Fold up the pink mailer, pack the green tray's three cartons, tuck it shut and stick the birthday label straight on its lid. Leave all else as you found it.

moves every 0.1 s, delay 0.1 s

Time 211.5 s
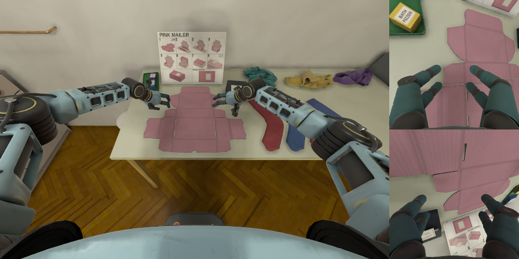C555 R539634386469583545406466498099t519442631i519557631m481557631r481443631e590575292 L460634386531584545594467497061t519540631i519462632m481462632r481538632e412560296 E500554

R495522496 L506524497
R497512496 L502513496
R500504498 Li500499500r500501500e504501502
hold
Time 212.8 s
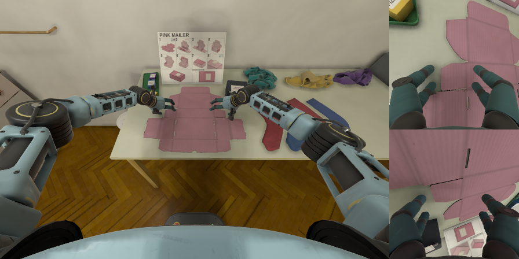C555 R538640386469584545406466498099t519442631i519558631m481558631r481442631e587578293 L461641386531583547594466498069t519543631i519457631m481457631r481543631e415563297 E500554

R492506490 L507506489499501500500
R490503486 L508503486497501500500
R490501480 L506501480
R491501473 L502501473
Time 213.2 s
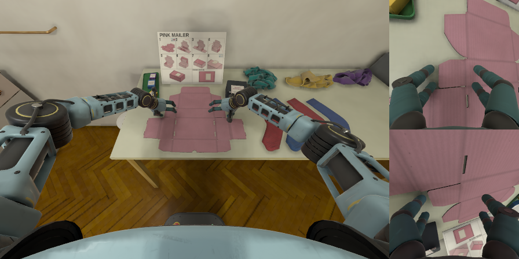C555 R535641383469584545406466498099t518442631i519558631m481558631r481442631e589579292 L463643383531583546594466498069t519543631i519457631m481457631r481543631e414563297 E500554

R493501466 L499501465
R496501459e525499484 L499501458e475484490
R498501455 L500501453e475488487
R499501454t501502501 L500501452m500501501e473496483
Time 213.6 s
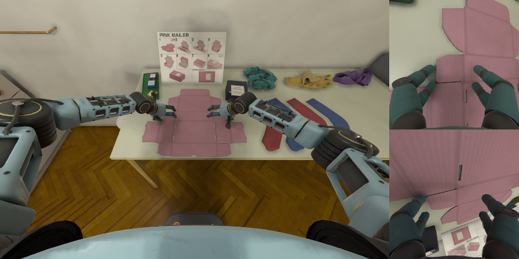C555 R533642373470584546406467498101t518441631i519558631m481558631r481442631e595579288 L463643374531584545594467498069t519543631i519457631m481456631r481543631e408559294 E500554

R499501454 L500501452e472505479
R498501455t502502501 L500501453e472511476
R498501457 L500501456e476516476
R498501461t502503500 L500501461e479515477
